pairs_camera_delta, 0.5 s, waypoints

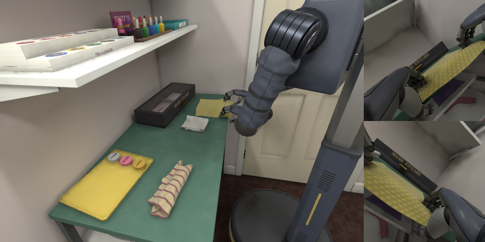R 321 -125 1318, -57 62 54, -78 -61 -13, 48, tips 15 15 124, 21 78 125, 4 79 125, -12 79 122, -27 81 109. L 272 -24 1147, -47 51 72, 66 74 -9, 48, tips 15 -15 124, 21 -78 125, 4 -79 126, -13 -79 122, -27 -81 109. Base. Camera 1021, -6 -86 -50

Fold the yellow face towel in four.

R: position x=+1 y=-1 z=+2 rotation rx=+1.5 ry=-4.4 rz=+5.7 thumb thumb_x=+0 thumb_y=+0 thumb_z=+0 index index_x=+0 index_y=+0 index_z=+1 middle middle_x=+0 middle_y=+1 middle_z=+1 ring ring_x=+0 ring_y=+0 ring_z=+0 | L: position x=+0 y=-1 z=+5 rotation rx=+4.1 ry=-3.1 rz=+4.9 grip=+1 thumb thumb_x=+0 thumb_y=+0 thumb_z=+0 index index_x=+0 index_y=+0 index_z=+0 middle middle_x=+0 middle_y=-1 middle_z=+0 ring ring_x=+0 ring_y=+0 ring_z=+0 little little_x=+0 little_y=+0 little_z=+0 | base forward=+0 left=+0 turn_left=+0.0
